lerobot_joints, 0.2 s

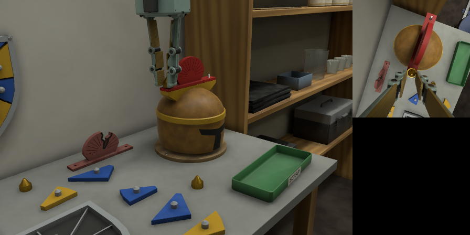R joints -43 52 79 0 50 -59, 701 634 238, 0 0 -100, -98 -20 0, 27. Torso joints 212. Camera 49 1241 420, 68 -67 -32, -71 -71 -3
{"j1.pos": -43.3, "j2.pos": 51.7, "j3.pos": 78.9, "j4.pos": 0.1, "j5.pos": 49.6, "j6.pos": -58.5, "grip.pos": 15, "t1.pos": 212.2}

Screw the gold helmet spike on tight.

{"j1.pos": -43.2, "j2.pos": 51.9, "j3.pos": 78.4, "j4.pos": 0.1, "j5.pos": 49.9, "j6.pos": -38.2, "grip.pos": 9, "t1.pos": 212.2}
